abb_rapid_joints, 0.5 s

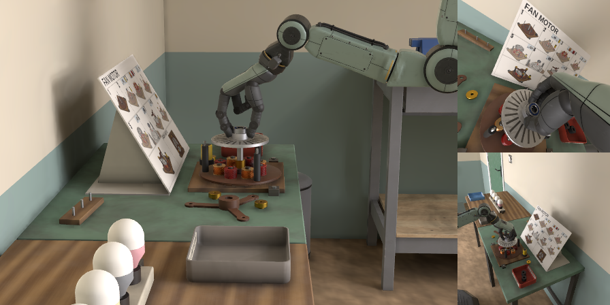R joints 10 0 109 -7 -73 12, 566 -88 123, 0 0 -100, 93 -36 0, 30, tips 20 32 149, 31 81 150, 8 80 150, -14 51 67. Torso joints 772. Base. Camera 529 1663 511, 4 -97 -25, -100 -4 -1
MoveAbsJ [9.5,-0.4,109.2,-7.5,-72.6,11.7], vmax, fine, tool0;
g_MoveTo 29.8;
Set_thumb [20.1,31.6,148.5];
Set_index [30.6,81.1,149.9];
Set_middle [8.0,79.9,149.7];
Set_ring [-13.8,51.3,67.1];
Set_torso [771.7];
Set_base [0.0,0.0,0.0];

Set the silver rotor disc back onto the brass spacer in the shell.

MoveAbsJ [9.5,-1.1,104.9,-7.7,-67.6,12.5], vmax, fine, tool0;
g_MoveTo 15.0;
Set_thumb [20.9,50.6,143.6];
Set_index [29.7,70.6,147.2];
Set_middle [7.7,70.9,146.9];
